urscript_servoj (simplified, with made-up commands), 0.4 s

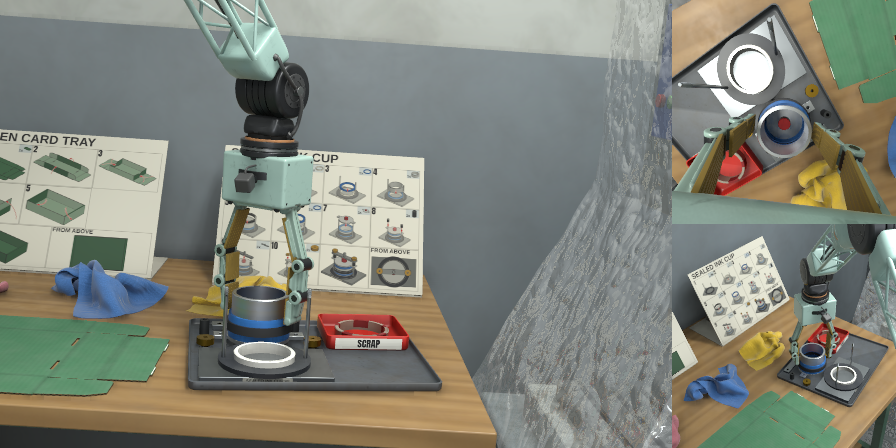R joints 35 53 83 0 45 -3, 774 -515 66, 0 0 -100, 52 85 0, 111. Torso joints 143. Camera -554 -596 451, 98 -2 -18, -1 -100 7
servoj([0.6046, 0.9189, 1.4466, -0.0032, 0.7788, -0.0515])
rq_move(95)
set_torso([0.143])

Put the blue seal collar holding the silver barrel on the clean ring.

servoj([0.6039, 0.9205, 1.4519, -0.0031, 0.7675, -0.0509])
